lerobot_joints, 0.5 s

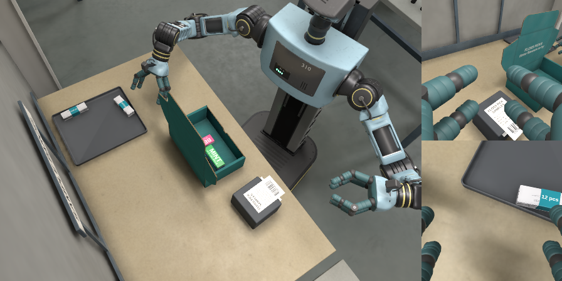R joints 7 55 17 126 61 -91 105, 482 -359 99, 60 11 -79, 14 -99 -3, 100, tips 19 -58 131, 19 58 131, -19 58 131, -19 -58 131. L joints 31 55 24 100 -67 88 -116, 468 338 316, 54 -81 -24, -82 -57 8, 24, tips 19 20 131, 19 -20 131, -19 -20 131, -19 20 131. Torso joints 553. Base. Camera 938 280 1133, -39 -29 -87, -66 75 5
{"right_j1.pos": 6.6, "right_j2.pos": 55.1, "right_j3.pos": 16.8, "right_j4.pos": 125.6, "right_j5.pos": 61.3, "right_j6.pos": -90.9, "right_j7.pos": 105.0, "right_grip.pos": 90, "right_thumb_x.pos": 18.6, "right_thumb_y.pos": -57.9, "right_thumb_z.pos": 130.9, "right_index_x.pos": 18.6, "right_index_y.pos": 58.2, "right_index_z.pos": 131.3, "right_middle_x.pos": -18.6, "right_middle_y.pos": 57.5, "right_middle_z.pos": 131.0, "right_ring_x.pos": -18.6, "right_ring_y.pos": -57.9, "right_ring_z.pos": 131.4, "left_j1.pos": 30.6, "left_j2.pos": 55.5, "left_j3.pos": 23.6, "left_j4.pos": 100.3, "left_j5.pos": -67.0, "left_j6.pos": 87.7, "left_j7.pos": -115.7, "left_grip.pos": 22, "left_thumb_x.pos": 18.6, "left_thumb_y.pos": 20.3, "left_thumb_z.pos": 131.3, "left_index_x.pos": 18.6, "left_index_y.pos": -20.0, "left_index_z.pos": 131.1, "left_middle_x.pos": -18.6, "left_middle_y.pos": -20.0, "left_middle_z.pos": 131.1, "left_ring_x.pos": -18.6, "left_ring_y.pos": 20.0, "left_ring_z.pos": 131.1, "t1.pos": 553.4, "forward.pos": 0.0, "left.pos": 0.0, "turn_left.pos": 0.0}

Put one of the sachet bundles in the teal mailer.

{"right_j1.pos": 19.0, "right_j2.pos": 57.2, "right_j3.pos": 5.0, "right_j4.pos": 107.6, "right_j5.pos": 52.0, "right_j6.pos": -85.7, "right_j7.pos": 106.9, "right_grip.pos": 90, "right_thumb_x.pos": 18.6, "right_thumb_y.pos": -58.1, "right_thumb_z.pos": 130.9, "right_index_x.pos": 18.6, "right_index_y.pos": 58.6, "right_index_z.pos": 131.2, "right_middle_x.pos": -18.6, "right_middle_y.pos": 57.8, "right_middle_z.pos": 130.9, "right_ring_x.pos": -18.6, "right_ring_y.pos": -58.2, "right_ring_z.pos": 131.3, "left_j1.pos": 30.5, "left_j2.pos": 55.5, "left_j3.pos": 23.8, "left_j4.pos": 100.4, "left_j5.pos": -67.0, "left_j6.pos": 87.8, "left_j7.pos": -115.6, "left_grip.pos": 21, "left_thumb_x.pos": 18.6, "left_thumb_y.pos": 20.2, "left_thumb_z.pos": 131.3, "left_index_x.pos": 18.6, "left_index_y.pos": -19.7, "left_index_z.pos": 131.0, "left_middle_x.pos": -18.6, "left_middle_y.pos": -19.7, "left_middle_z.pos": 131.0, "left_ring_x.pos": -18.6, "left_ring_y.pos": 19.7, "left_ring_z.pos": 131.0, "t1.pos": 553.4, "forward.pos": -0.2, "left.pos": 0.0, "turn_left.pos": 0.0}
